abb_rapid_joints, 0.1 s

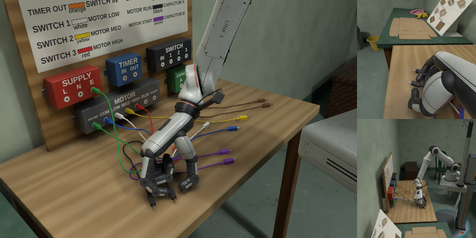R joints -36 45 114 64 54 -122, 306 422 3, -48 5 -88, 9 100 0, 10, tips 24 44 154, 25 89 157, 9 62 105, -14 57 94, -31 55 85. Torso joints 576. Base. Camera -189 637 497, 79 -37 -48, -44 -90 -4
MoveAbsJ [-36.3,44.9,113.6,63.6,54.0,-122.2], vmax, fine, tool0;
g_MoveTo 9.7;
Set_thumb [24.3,44.4,154.4];
Set_index [24.6,89.3,156.9];
Set_middle [9.1,61.5,105.0];
Set_ring [-14.0,56.9,94.0];
Set_little [-30.7,55.2,84.9];
Set_torso [576.2];
Set_base [0.0,0.0,0.0];

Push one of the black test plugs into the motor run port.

MoveAbsJ [-36.2,45.8,113.2,64.0,53.9,-122.8], vmax, fine, tool0;
g_MoveTo 10.0;
Set_thumb [23.6,44.7,154.5];
Set_index [24.6,88.9,156.7];
Set_middle [8.8,62.2,104.9];
Set_ring [-14.1,57.0,94.0];
Set_little [-30.4,55.2,85.1];
Set_base [0.1,0.0,0.0];
